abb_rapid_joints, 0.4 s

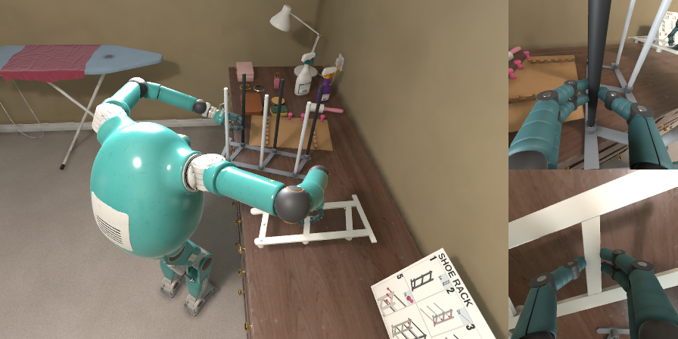R joints 87 123 -102 119 97 -67 -102, 241 -535 108, -10 -5 -99, -38 92 0, 16, tips 0 -17 144, 12 16 146, -12 16 146. L joints 80 52 -86 87 11 21 155, 554 -19 135, 25 -93 -27, -97 -26 0, 8, tips 0 14 144, 12 -12 146, -12 -12 146. Torso joints 468. Base. Camera -471 -692 1105, 60 34 -72, 53 -84 4
T_ROB_R: MoveAbsJ [87.2,123.4,-102.4,119.3,96.8,-67.2,-101.9], vmax, fine, tool0;
T_ROB_R: g_MoveTo 16.0;
T_ROB_R: Set_thumb [0.0,-17.4,144.4];
T_ROB_R: Set_index [11.5,15.7,146.4];
T_ROB_R: Set_middle [-11.5,15.6,146.4];
T_ROB_L: MoveAbsJ [79.9,51.6,-86.4,87.4,11.1,20.6,154.5], vmax, fine, tool0;
T_ROB_L: g_MoveTo 8.2;
T_ROB_L: Set_thumb [0.0,13.5,144.0];
T_ROB_L: Set_index [11.5,-11.6,146.1];
T_ROB_L: Set_middle [-11.5,-12.0,145.9];
Set_torso [468.4];
Set_base [0.0,0.0,0.0];

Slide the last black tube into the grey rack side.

T_ROB_R: MoveAbsJ [87.3,123.6,-102.3,119.4,96.7,-67.2,-101.8], vmax, fine, tool0;
T_ROB_R: g_MoveTo 1.4;
T_ROB_R: Set_thumb [0.0,20.2,120.9];
T_ROB_R: Set_index [11.5,-16.2,129.0];
T_ROB_R: Set_middle [-11.5,-16.3,128.5];
T_ROB_L: MoveAbsJ [77.5,50.1,-83.0,93.9,12.4,10.1,152.5], vmax, fine, tool0;
T_ROB_L: g_MoveTo 0.0;
T_ROB_L: Set_thumb [0.0,-22.4,120.0];
T_ROB_L: Set_index [11.5,17.7,129.2];
T_ROB_L: Set_middle [-11.5,19.1,129.0];
Set_base [0.0,0.1,0.0];
